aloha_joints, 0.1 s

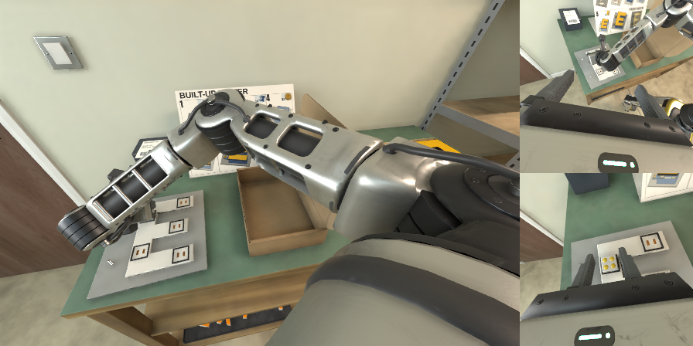R joints 89 5 -118 80 -134 82 120, 572 -66 63, 66 -38 -65, -49 -87 1, 44. L joints 58 49 -9 122 -77 97 -1, 381 171 370, 33 -70 -64, -91 -42 0, 110. Torso joints 412. Base. Head -44 40. Camera 101 -59 474, 55 -53 -65, -70 -72 0
[1.019, 0.851, -0.161, 2.121, -1.348, 1.697, -0.009, 1.00, 1.559, 0.080, -2.064, 1.402, -2.333, 1.437, 2.088, 0.40, 0.412, 0.000, 0.000, 0.000, -0.772, 0.702]

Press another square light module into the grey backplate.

[1.001, 0.847, -0.151, 2.128, -1.355, 1.698, -0.013, 1.00, 1.656, 0.112, -2.017, 1.461, -2.247, 1.472, 2.041, 0.40, 0.415, 0.000, 0.000, 0.000, -0.771, 0.702]
